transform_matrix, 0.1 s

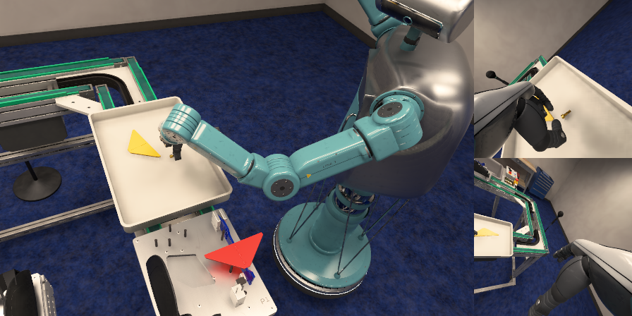R 520 0 1306, 0 0 -100, 100 0 0, 96, tips 15 -12 123, 21 106 124, 4 106 125. L 605 358 951, 0 0 -100, -74 68 0, 12, tips 17 -28 106, 18 -66 108, 6 -44 74. Camera 304 941 1644, 13 -67 -73, -94 -31 12
right matrix: 0.001 1.000 0.000 0.520 1.000 -0.001 0.000 0.000 0.000 0.000 -1.000 1.306; gripper: 0.096; thumb: 0.015 -0.012 0.123; index: 0.021 0.106 0.124; middle: 0.004 0.106 0.125
left matrix: -0.678 -0.735 0.004 0.605 -0.735 0.678 0.003 0.358 -0.005 -0.001 -1.000 0.951; gripper: 0.012; thumb: 0.017 -0.028 0.106; index: 0.018 -0.066 0.108; middle: 0.006 -0.044 0.074

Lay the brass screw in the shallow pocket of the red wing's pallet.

left matrix: -0.690 -0.723 0.004 0.609 -0.723 0.690 0.003 0.356 -0.005 -0.001 -1.000 0.942; index: 0.017 -0.067 0.108; middle: 0.006 -0.044 0.075
